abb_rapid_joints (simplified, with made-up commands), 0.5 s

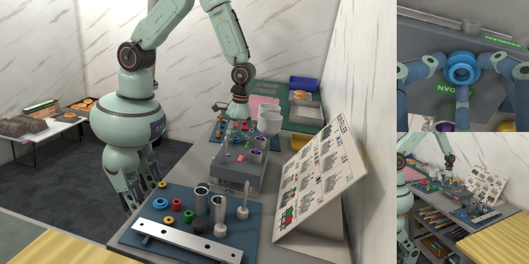R joints 5 32 114 0 29 -80, 443 -45 100, -1 -1 -100, 27 96 -1, 43, tips 0 -31 146, 25 14 147, -26 14 146. Torso joints 313. Base. Camera 604 -993 543, -29 87 -41, 94 34 5
MoveAbsJ [5.5,32.5,113.9,0.2,29.1,-79.9], v10, fine, tool0;
g_MoveTo 42.9;
Set_thumb [0.0,-30.5,146.3];
Set_index [24.6,14.0,146.6];
Set_middle [-26.0,14.1,146.2];
Set_torso [313.0];
Set_base [0.0,0.0,0.0];

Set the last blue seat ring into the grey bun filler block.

MoveAbsJ [9.8,25.8,114.6,1.4,35.4,-86.6], v150, fine, tool0;
g_MoveTo 57.8;
Set_thumb [0.0,-36.6,146.3];
Set_index [32.5,19.0,146.5];
Set_middle [-32.4,18.4,146.2];
Set_base [-0.2,-0.1,0.0];
